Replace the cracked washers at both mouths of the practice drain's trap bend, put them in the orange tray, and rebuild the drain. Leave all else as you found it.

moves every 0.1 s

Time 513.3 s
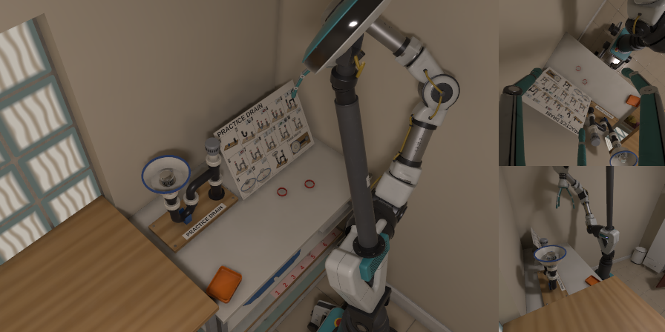C551 R553757533500600500441500420175t500404700i583548700m417548700e628728508

R500499498
B500504499
B500513496
B501527492
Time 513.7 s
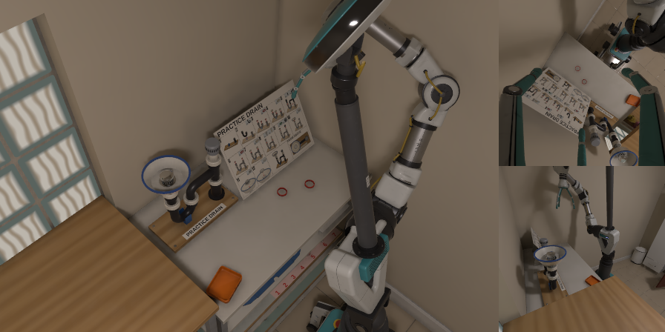C551 R553758531500600499440499420175t500404700i583548700m417548700e627728506

B502540488
B503550485
B503557483
B503561482
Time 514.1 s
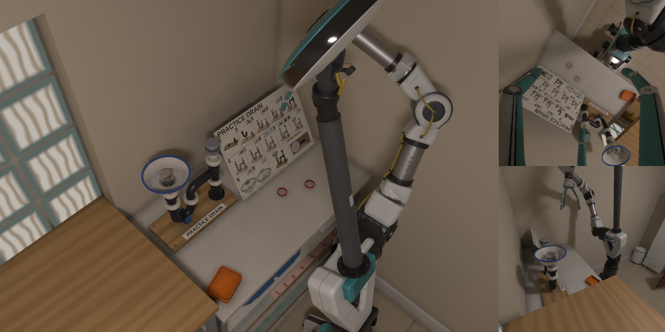C551 R542757514500600500436500423175t500404700i583548700m417548700e617727488

B503562482
B503559482
B503554483
B502547486
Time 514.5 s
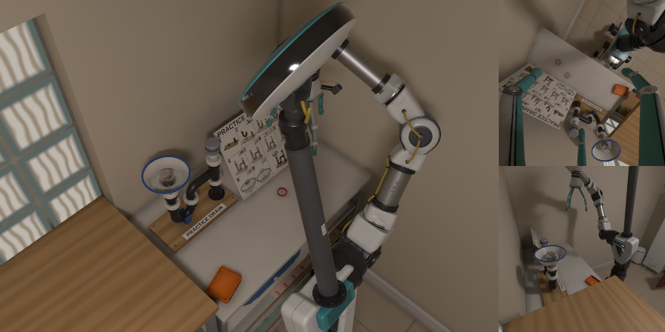C551 R531757497500600500432500426175t500404700i583548700m417548700e605728467

B501538489
B501527492
B501514496
hold
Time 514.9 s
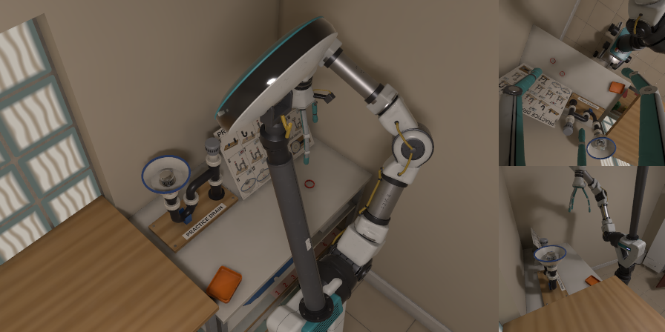C551 R527757490500600500431500428175t500404700i583548700m417548700e600729458

hold
hold
hold
hold
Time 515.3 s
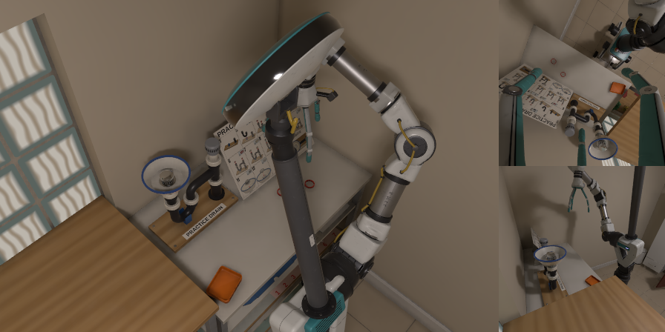C551 R529758492500600499431499428175t500404700i583548700m417548700e600729458

hold
hold
hold
hold
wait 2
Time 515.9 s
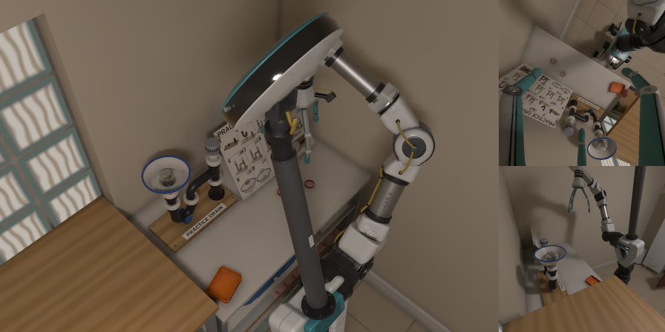C551 R528758491500600500431500428175t500404700i583548700m417548700e599728457

R500499498
R499500498e501498503
Re503495503
Re504493503
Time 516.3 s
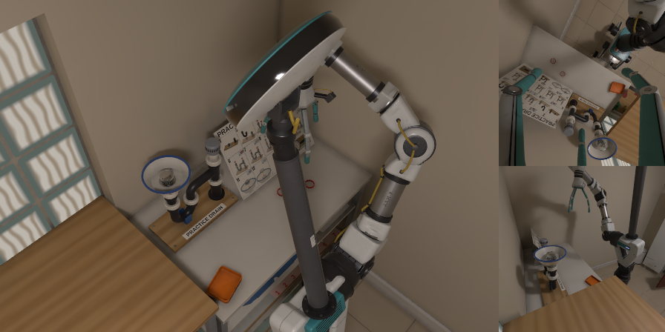C551 R527758491500600500431500428175t500404700i583548700m417548700e600727457

Re505491503
Re506489503
R500500500e507486502
R500500499e508484502
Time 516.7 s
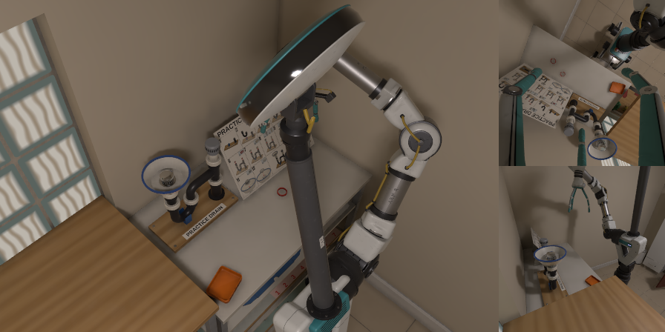C551 R528758491500600500431500428175t500404700i583548700m417548700e602723457

Re508483502
Re508482503
Re508481503
Re508480503
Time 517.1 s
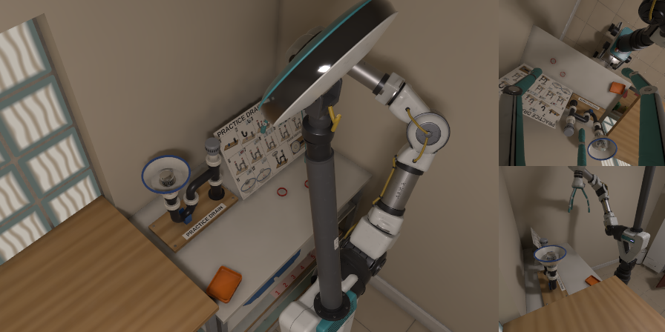C551 R527758491500600500431500428175t500404700i583548700m417548700e605716457

Re508480503
Re508480503
R500499498e508480503
Re507480503
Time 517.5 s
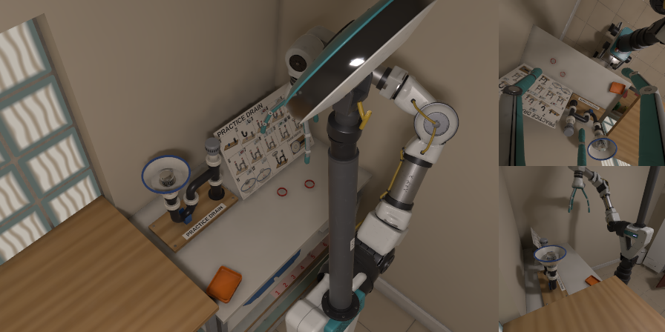C551 R527758491500600500431500428175t500404700i583548700m417548700e607709457

Re507480503
Re506480503
Re506480504
R500498498e506480504
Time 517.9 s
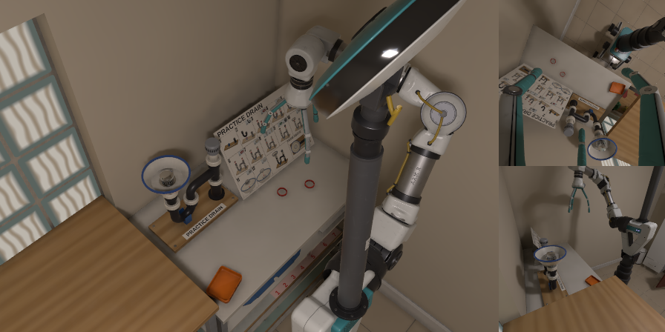C551 R528758491500600499431500428175t500404700i583548700m417548700e609701457

Re506480505
Re505480505
Re505483505
Re504487504
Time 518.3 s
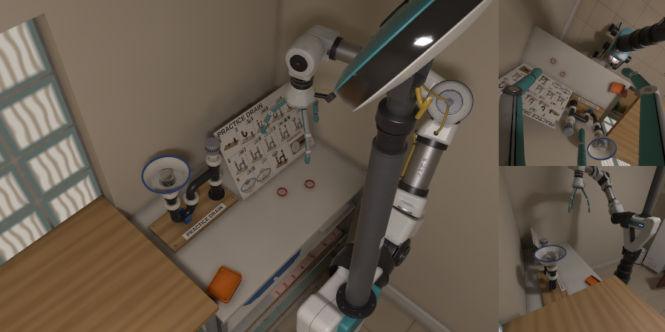C551 R528758491500600500431500428175t500404700i583548700m417548700e611693458

R500498499e503491504
Re503493503
R500497498
hold
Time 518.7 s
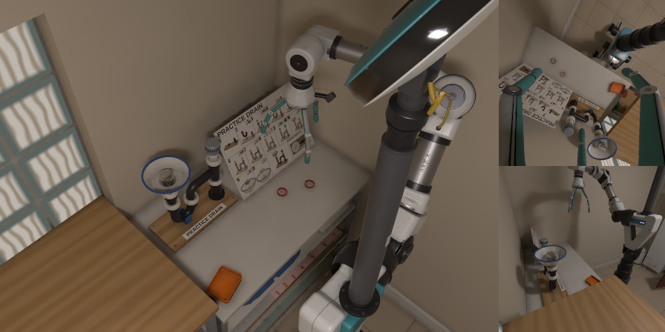C551 R528758491500600500431500428175t500404700i583548700m417548700e611690458

hold
hold
R506504505501501504500t500504500i497498500m503498500e517513510
R513510512502502508500t500509500i492495500m508495500e532524515
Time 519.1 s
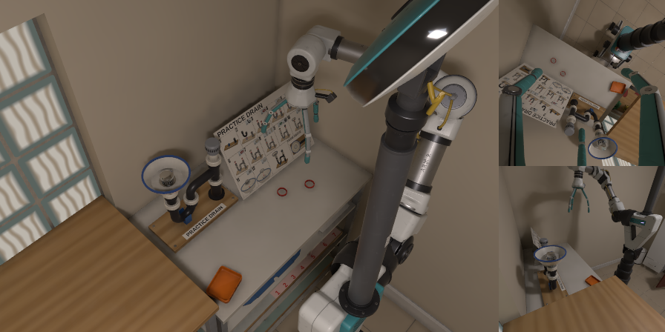C551 R528759492498600500430499428174t500407700i581547700m419547700e612690459

R519514520502503513500t500512500i490494500m510494500
R521513523502504516500t500511500i490495500m510495500
R518512525502505518500t500511500i490495500m510495500
R515511526502506520500t500511500i490495500m510495500
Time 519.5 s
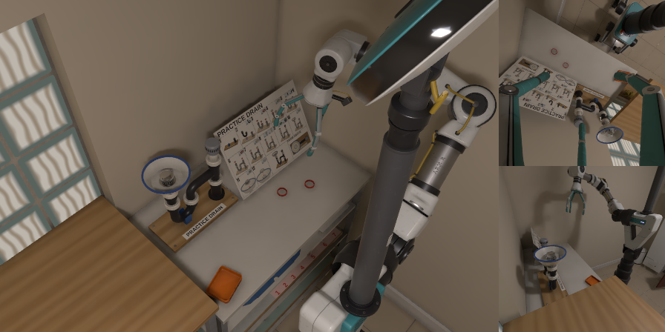C551 R534764501478598503428486432143t500422700i567539700m433539700e629703464

R510511526502506520500t500511500i491494500m509494500
R505510527503506521500t500511500i491494500m509494500
R500509527503506520500t500511500i491494500m509494500
R495509527503506519500t500511500i490495500m510495500
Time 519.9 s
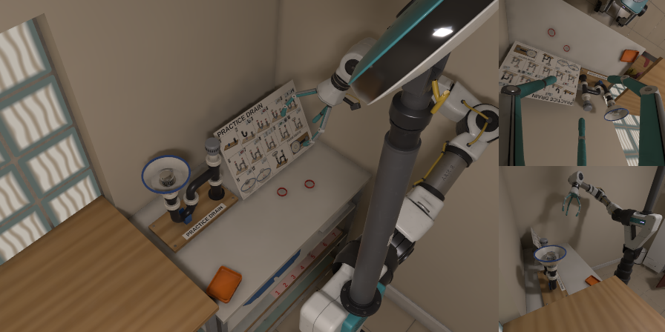C551 R534767512455589508429469437114t500437700i555532700m445532700e643724468

R491508528504506517500t500511500i490495500m510495500
R489507529504506516500t500511500i490494500m510494500
R488505529504506515500t500511500i490494500m510494500e507551513
R487504528504505514500t500512500i490494500m510494500
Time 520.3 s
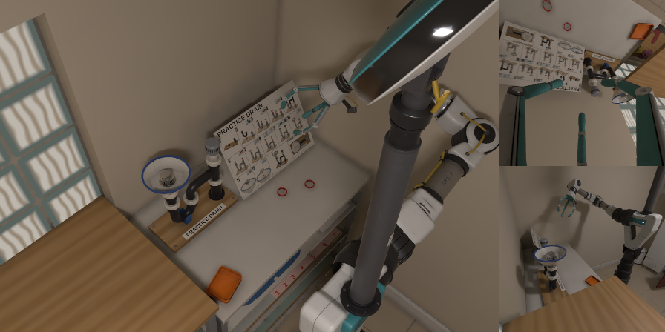C551 R530769523439578515432458440085t500452700i543525700m457525700e647741472

R485503527505504513500t500512500i490494500m510494500
R484503526505503513500t500505499i493496499m507496499
R483502523505502513500t500519496i476486495m524486495
R483502520505500513500t500501500i498499500m502499500
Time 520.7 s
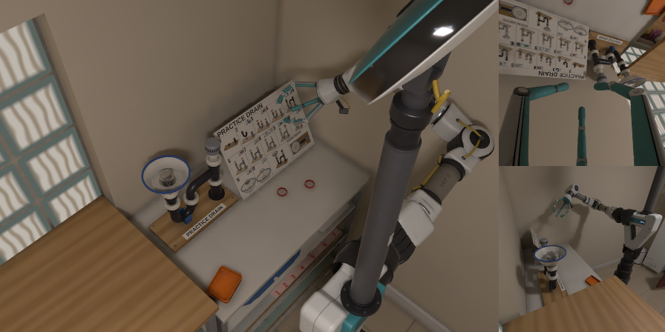C551 R523770533428566520437451440045t500469697i524514697m476514697e648750474

R481501518505499513500t500498501
R480501515504498514500
R479501514505498514500
R480501514505498515500
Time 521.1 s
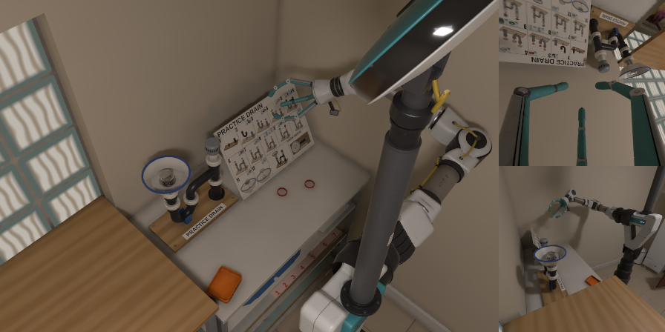C551 R516770539418552521448444435063t500462699i533519699m467519699e648753475

R480500514505500515500
R481501514505501514500
R482502515505503513500
R483503515505504513500
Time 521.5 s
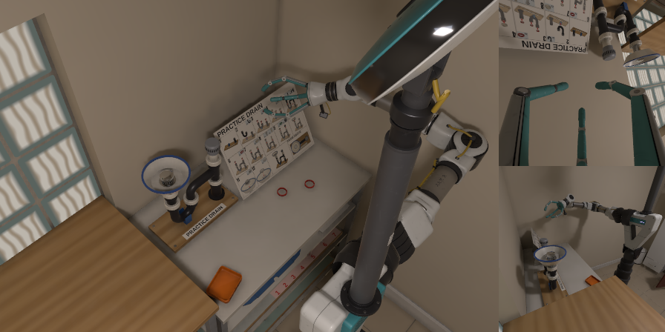C551 R509770544410537525457440433064t500462699i533519699m467519700e647756476

R484504515504506512500
R483505514504507511500
R482505511503508510500
R481504508503508509500
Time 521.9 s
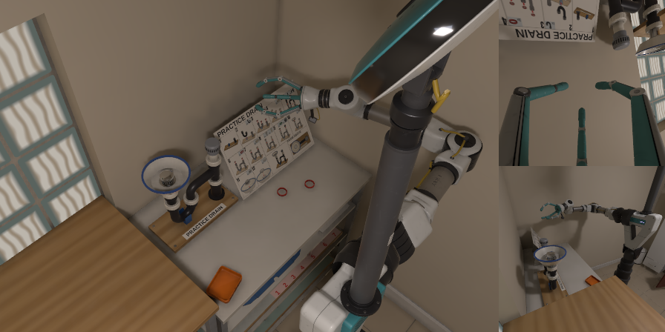C551 R503772550409523533460437434064t500462699i533519699m467519700e645760478

R481501505502508509500
R480499501502507508500
R480498499501507507500
R479497497500506507500
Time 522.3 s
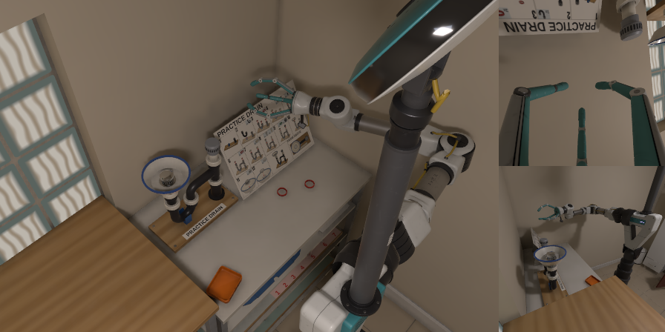C551 R497773552410514541460435436064t500462699i533519699m467519700e643764480

R480494495499505507500
R480493493499504506500
R481493492498504504500
R482494492497503502500
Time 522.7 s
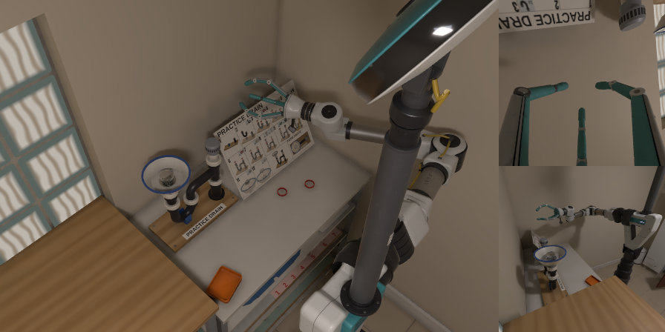C551 R492771551411509546462431439064t500462699i533519699m467519700e639768483

R483496492496502500500
R484497493496502498500
R483498493496501497500e488500509
R482499493495501497500e488497509
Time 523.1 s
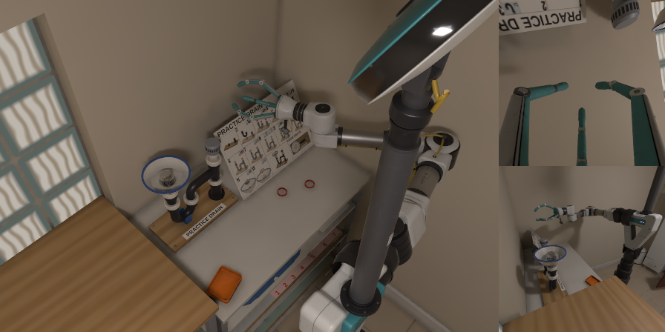C551 R486772549412513546459428443064t500462699i533519699m467519700e635769485

R480498493494501496500e485498510
R479498492493501495500e483498511
R477498491493500493500e478497513
R475497490492500492500e476493514
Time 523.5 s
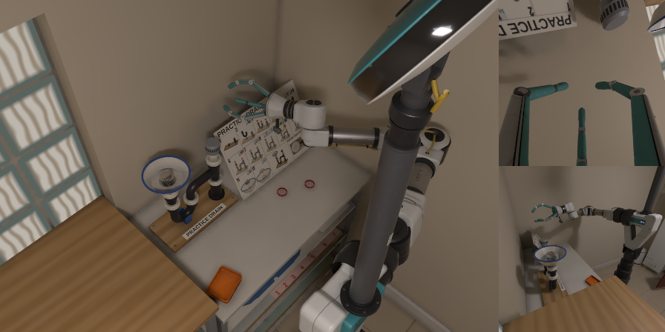C551 R478772547414522545455427449064t500462699i533519699m467519700e629768489

R473496488492500490500
R472495486492499489500
R471495482491498487500
R471495479491498486500
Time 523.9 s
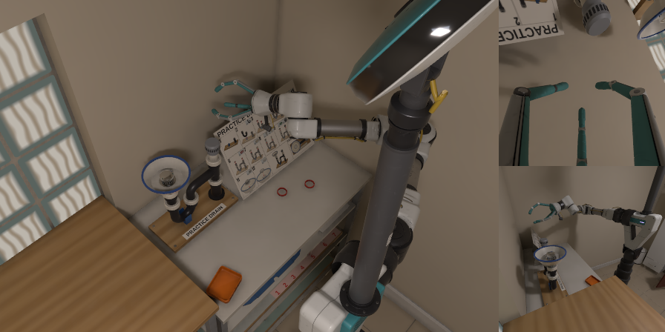C551 R469772542417538541446428456064t500462699i533519699m467519700e618764495

R471495477491497485500
R472495475491497484500
R473495474490496483500
R474495473490496483500
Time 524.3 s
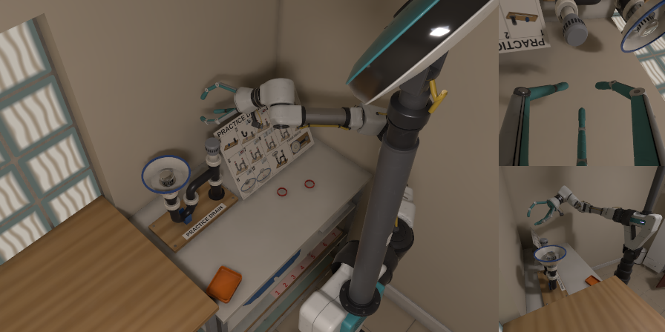C551 R459772533425557532434435461064t500462699i533519699m467519700e603757500

R475496473490496483500e454474506
R476498474490497483500
R476499474490497482500
R476500473491497482500
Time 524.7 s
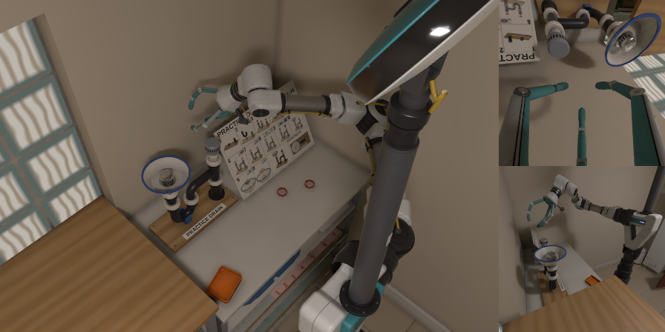C551 R452773524438575521423446466064t500462699i533519700m467519700e586748501

R476501472491497482500
R476503471491498482500e446476491
R476505470492499482500e445477488
R476507468493499481500e441482485
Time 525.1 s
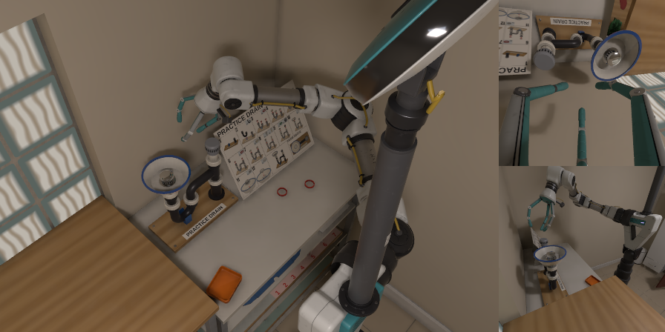C551 R444776514455589511414460468064t500462699i533519699m467519700e566740498

R476510467494500481500e440486482
R476513466495500481500e439488478
R476514466496500481500e441489474
R477513467497500482500e442488470
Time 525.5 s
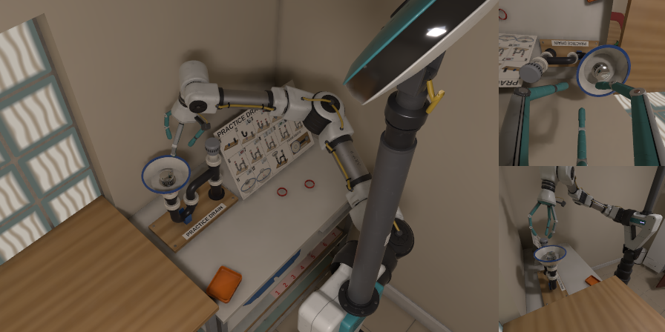C551 R437781502477597505407479470064t500462699i533519700m467519700e545735491

R479512468498501483500
R479513469498501485500
R479512472497501487500
R481511475497501489500
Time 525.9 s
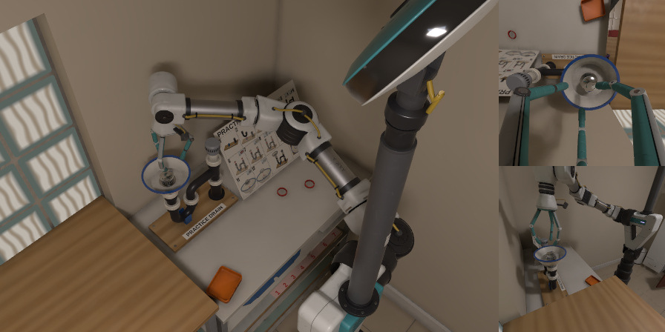C551 R431786491495600501404496471064t500462699i533519699m467519700e526733479

R488506482498501493500
hold
hold
R501499499
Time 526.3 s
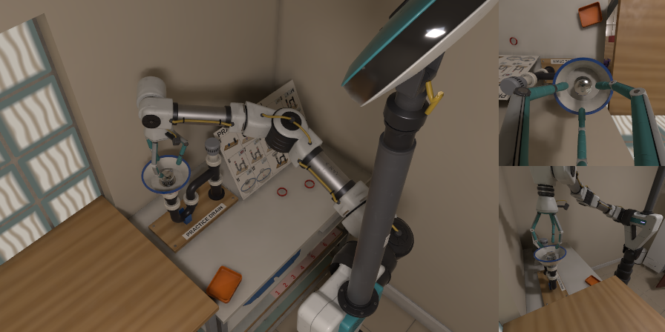C551 R429788488500600500404500472064t500462699i533519699m467519700e519734473

hold
hold
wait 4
R500499497
R500498496
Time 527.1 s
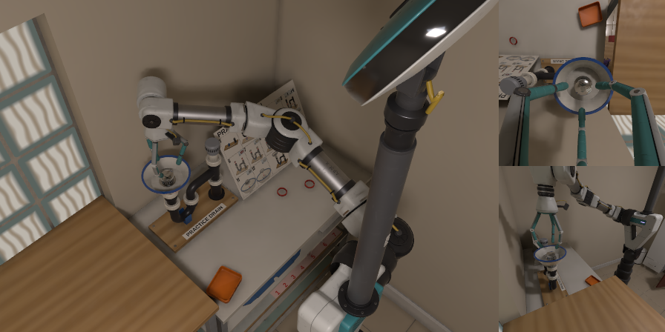C551 R429788488499600500404500472064t500462699i533519699m467519700e519734473

hold
hold
hold
R499508498500500499500
R497518499
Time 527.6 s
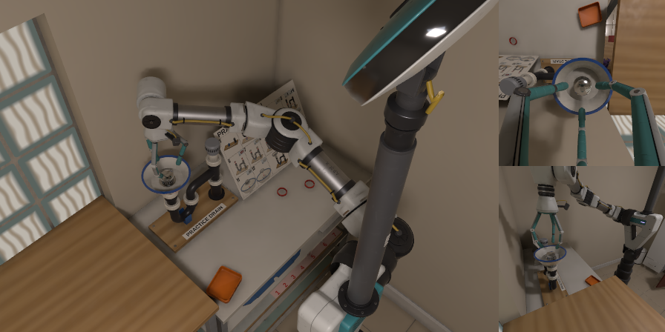C551 R429788488500600500404500472064t500462699i533519699m467519700e519734473

R497530499e497514503
R498535499
R500533498
R501528498
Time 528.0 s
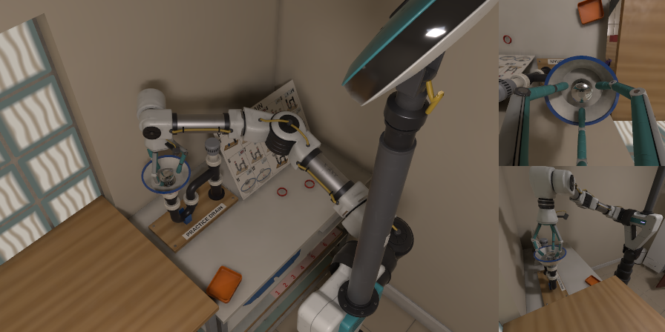C551 R428799488501600500404501472064t500462699i533519699m467519700e519739475

R500520498
R501514498
hold
R501504499
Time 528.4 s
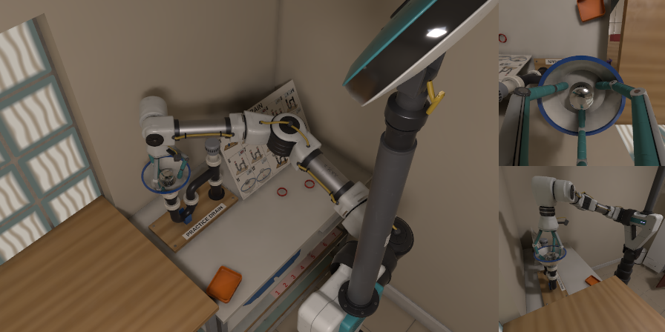C551 R428804488500600500404500472064t500462699i533520699m467520699e519742477

hold
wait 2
R500500499
R501497498
R501496498m500499501
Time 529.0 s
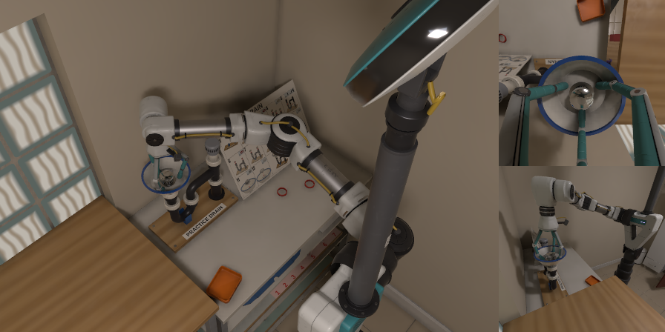C551 R428804488500600500404500472064t500462699i533519699m467520699e519742477

Ri500499501
hold
hold
Ri500500499m500500499
Rt500503500i497499499m504499499
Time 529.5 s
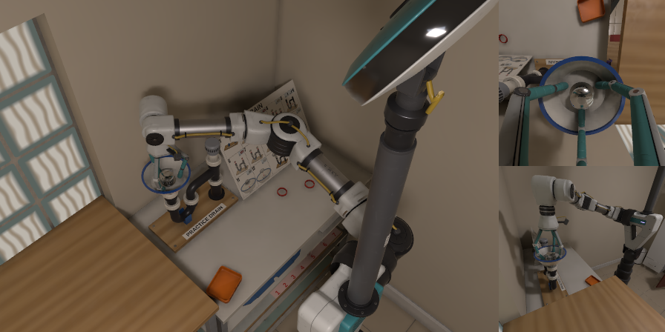C551 R428804488500600500404500472063t500462699i533519700m467519700e519742477

Rt500508500i492496499m508496499
Rt500512500i490494500m510494500
Rt500512500i490494500m510494500
Rt500502500i498499500m502499500
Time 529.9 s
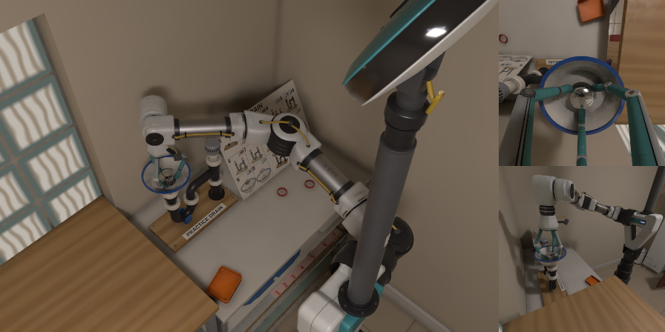C551 R428804488500600500404500472040t500474699i523513699m477513699e519741477

Rt500508498i490494497m511494497
Rt500514496i482490494m519489494
Rt500520494i476486491m525485491
Rt500512496i484492495m518489494
hold
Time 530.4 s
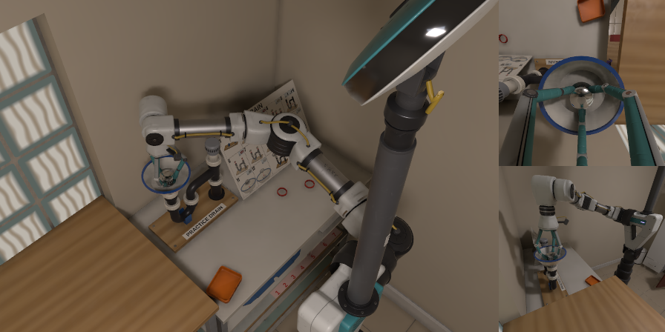C551 R428804488500600500404500472032t500478698i519510698m479512699e519742477

hold
Rt500512497
hold
hold
R500499499
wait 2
R500497499
R500496499
R500494499i484494495m517488494
R501493499t500514496i481492494m520487493
